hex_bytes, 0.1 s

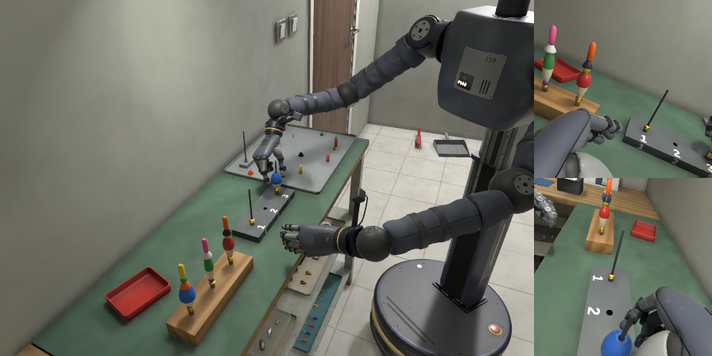R -6 667 1046, 24 93 -29, -73 -2 -68, 29, tips 15 16 124, 15 77 125, 6 43 73, -10 41 63, -22 39 56. L 72 644 763, -9 54 84, 100 4 8, 96, tips 15 12 123, 21 -106 124, 4 -106 125, -12 -107 122, -28 -104 102. Base. Camera 755, -3 54 84, 100 5 0

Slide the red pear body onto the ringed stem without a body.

80580076A800800800B158008008008008008008008008008008008008097FC810800800800800800800000800800800800800800800800800800800800800800800800800800
